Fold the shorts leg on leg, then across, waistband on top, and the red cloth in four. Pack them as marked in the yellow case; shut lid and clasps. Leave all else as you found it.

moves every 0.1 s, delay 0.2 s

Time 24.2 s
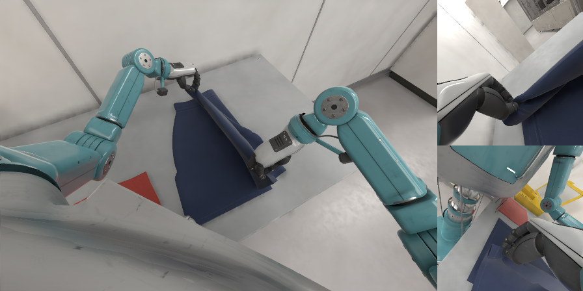C558 R528615302500600500403500475000t516545622i526554625m505555625e586586254 L476626390519597516424525440000t518456622i516440625m503446623e427596303 E525558

L499500501
hold
hold
hold
R500500500 L500500500
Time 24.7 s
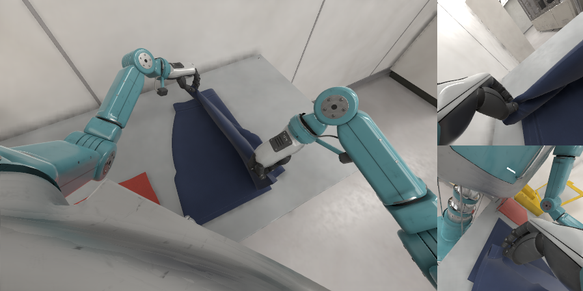C558 R528615302500600500403500475000t516545622i526554625m505555625e586586254 L476626390519597516424525440000t518456622i516440625m503446623e427596303 E525558

hold
R499500499 L499500500500500500500
R496501498e501499500
R491502496e502497502 L498501500501501499500
R486503494500499500500e501497502 L497502500502502498500
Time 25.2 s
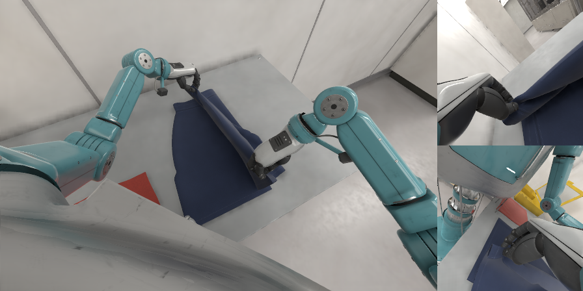C558 R527615302500600500403500475000t516545622i526554625m505555625e586585254 L476626390520597516424525440000t518456622i516440625m503446623e427596303 E525558

R482505492e496501502 L496503499502502498500
R478506491500498500500 L496503499502502497500
R477507491500498500500 L496504498502503497500
R477508491500498501500 L496505498502503497500
R477510491 L496506498502503497500
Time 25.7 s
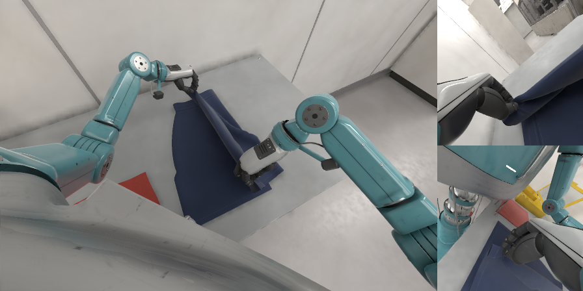C558 R518618298501600500404501472000t516545622i526554625m505555625e583586256 L475627390525595518423530444000t518456622i516440625m503446623e426596302 E525558

R478510491500499500500 L496506498502503497500
R479510491500498500500 L497506498502503497500
R479511492 L497506498502503497500
R480512492500498500500 L496507498502503497500
R481513492 L496508498502503497500
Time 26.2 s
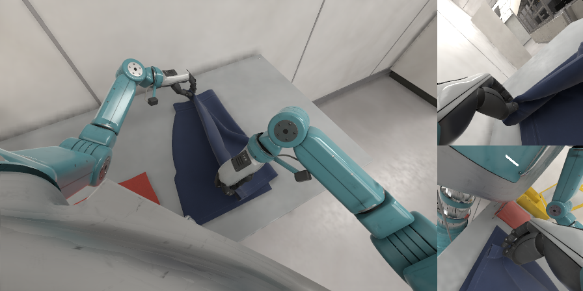C558 R506624294500600500405500470000t516545622i526554625m505555625e576590256 L473630389531593520421537450000t518455622i516440625m503446623e425597300 E525558

R481514492500499501500 L496510498502503496500
R482516493500499501500 L496511498502503496500
R482517493 L496511498502503496500
R483518493500499500500 L496512498502504496500
R484518494 L496512499502504497500t501474486
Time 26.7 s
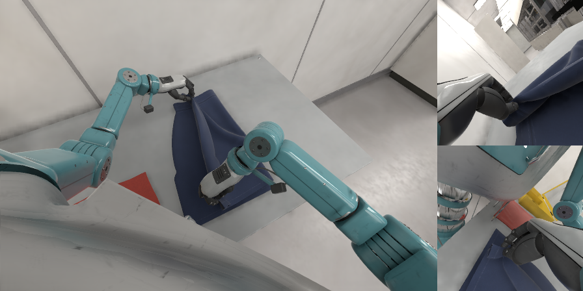C558 R496632290500600500405500468000t516545622i526554625m505555625e570593254 L471635388538590521422544456000t519455622i516440625m503446623e425598300 E525558

R487518495500499500500 L497512499502503497500
R488515495 L498510499502502497500
R492511496e496501500 L498507499
R495508497e499499502 L499505500501501499500
R498504499
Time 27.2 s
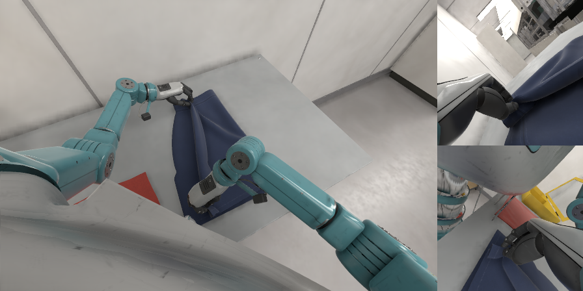C558 R489640288500600500406500466000t516545622i526554625m505555625e564595253 L470641387544587522422549462000t519455622i516440625m503446623e427597301 E525558

hold
hold
R500499500500499500500
hold
Rt503527486 L499500500
R499500499t502519491i494486494m500493497 L499499500t500482491i504519492m501504498
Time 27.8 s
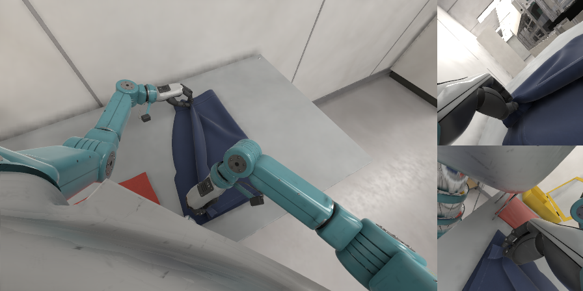C558 R489641287500600500406500465000t516545622i526554625m505555625e564595254 L470641387545587522422550463000t519455622i516440625m503447623e427597302 E525558

R498499499t500504498i495494497m499499499e503497503 L499498500t498498498i504510497m500498500
R498499498t499487502i496507500m499508501e503496503 L498498499t496513502i503497500m500491502
R499499499t500490502i498502500m500503501 Lt494510502i501500500m500494501
R498499499t501485502i498508501m500508501 L499499499t495515502i501493500m501490501
R497499499501500500500t500494501i499503501m500502500e502497504 L499499499t498507501i500497500m501497500
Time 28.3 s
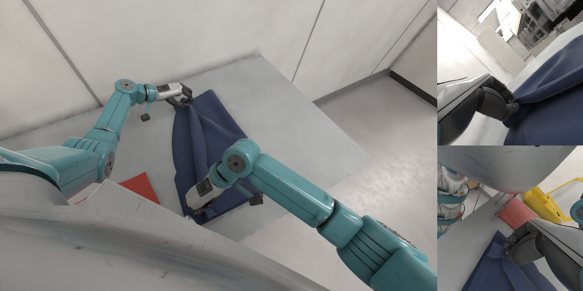C558 R488641287500600500406500465007t515537624i522558625m504559625e565594255 L469641387545587522422550462010t516464624i521440625m504440625e427597301 E525558

R498499499t500493500i500507500m500507500e504495506 L498498499t500508500i500493500m500493500
R499499499t500500499i500501500m500501500e504495506 L498498499499500500500t501501500i500498500m500499500
R498499499t500495500i500506500m500506500 Lt501506500i500493500m500494500
R498499499t500490500i500510500m500510500 L499499500t500510500i500489500m500490500
Rt500485500i500515500m500515500 L499499500t500510500m500489500
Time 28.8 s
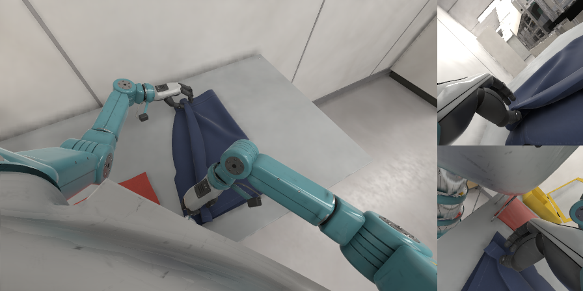C558 R487640286500600501406500465021t515529624i521565626m504565626e566592257 L468640386545587522422550462026t515474624i521433625m504433625e426597301 E525558

Rt500488500 Lm500493500
hold
Li500499500
hold
R500500501t500499500i500501500m500501500 L500499500t500502500i500498500m500498500
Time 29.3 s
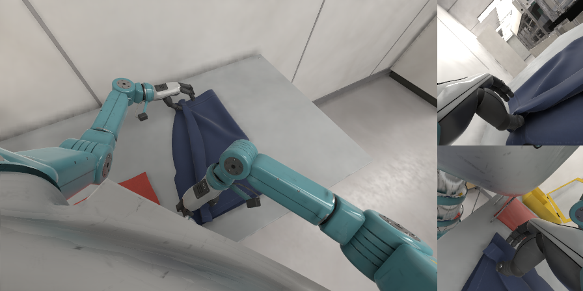C558 R486640286500600501406500465051t515514624i521580626m504580626e566592257 L468639386545587521422550462046t515484624i521423625m504422625e426597301 E525558

R500498503t500498500i500502500m500502500 L499497498499499501500
R500497505499500501500e502493506 L499496495498499503500t500503500i500498500m500498500
R500495507499500502500t500496500i500504500m500504500e502491508 L498493491498500505500t500504500i500496500m500496500
R499494510499500503500t500498500i500502500m500502500e502491509 L498491489497500507500t500502500i500498500m500498500
R499493512499500503500t500493500i500507500m500507500e501489511 L499490486495500509500t500507500i500493500m500493500
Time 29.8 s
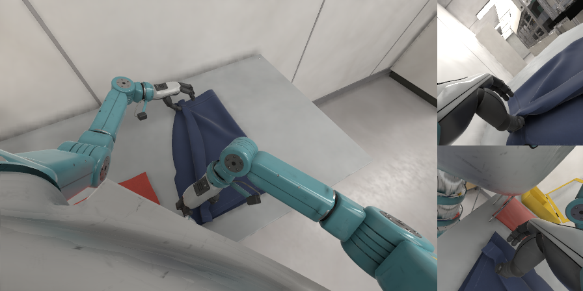C558 R486639288499600500406499465056t515511625i521582626m504582626e566590259 L467638384541589520420546460052t515487624i521420625m504419625e423598298 E525558

R500494514499500503500t500498500i500502500m500502500e501487512 L500490485495500510500t500502500i500498500m500498500
R500495515498500504500t500493500i500507500m500507500e501486512 L500491485495500511500t500507500i500493500m500494500
R500496514498500504500t500497500i500503500m500503500e500487511 L502494485494500511500t500502500i500498500m500498500
R500496514499500503500t500492500i500508500m500508500e498490509 L504495486494500510500t500507500i500493500m500493500
R500498514499501503500t500493500i500506500e497493507 L506498486495500510500t500509500i500491500m500491500
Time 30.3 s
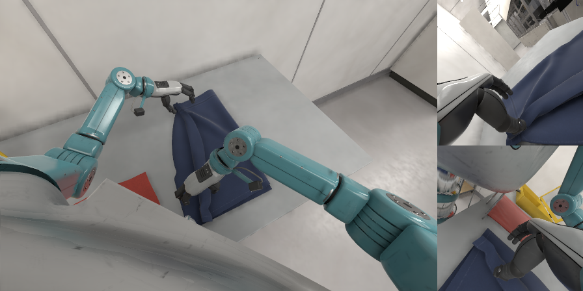C558 R486636296492600497407491465071t515504625i521590626m504590626e567583265 L467633375521597511413524457066t515493625i521413625m504413625e417598294 E525558

R500500515498501504500e496493506 L508500485495501510500
R501501516498501504500e494495505 L510501484495501509500i500496500
R501502516499501504500e492497503 L512503484495500508500
R501502516499501504500e492496503 L513505484495500509500
R501503515499501504500e491495504 L513506485496500509500
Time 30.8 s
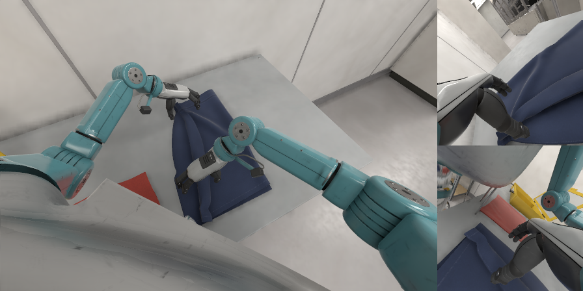C558 R486636303486599494407485467083t515497625i521595626m504595626e564580268 L470634368506600503411506456083t515502625i521404625m504404625e416597294 E525558

R500503514499501504500e491496504 L512508486496500509500
R500504511499501504500e492499502 L510508488495500508500
R500505508499501504500e492502500 L507509490495500508500
R499510504499501504500e491504498 L503513492497500505500
R495513500499501503500 L499516493
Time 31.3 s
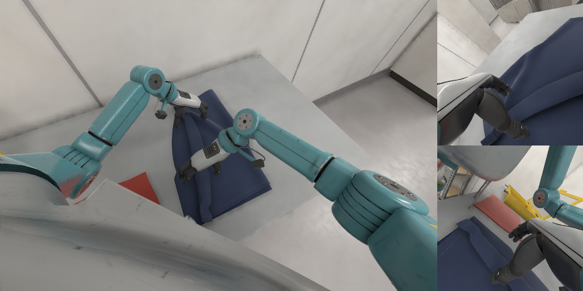C558 R486637310478597492408477469083t515497625i521595626m504595626e559579270 L475638360490599495411488456083t515502625i521404625m504404625e420598296 E525558

R493512498499501502500 L495514494
R492508497500500502500 L492510494
R490504496500501502500 L490505494
R488502495 L488502494
R486500494499501501500 L486501493
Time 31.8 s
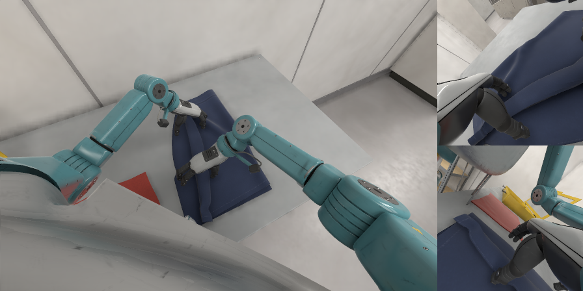C558 R481642308473596491409472471083t515497625i521595626m504595626e554581268 L472644357488599494411487456083t515502625i521404625m504404625e418599292 E525558

R485500493500501502500 L485501493
R483500492500502502500 L483501492
R483500491 L482500491
R482499491499501501500 L481500491
R482500492499501501500 L481500491
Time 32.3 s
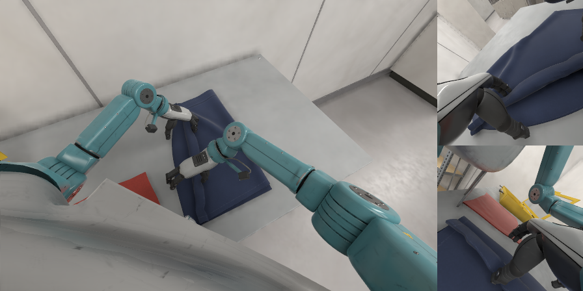C558 R474642305471595491409469473083t515497625i521595626m504595626e551584267 L464644353488599494411487456083t515502625i521404625m504404625e410598287 E525558

R482500492500502502500 L481500491
R483499492500502502500 L482500491
R484499493t501501500 L483500492
R485499494499501501500 L483501492
R488499495500502502500 L484500493
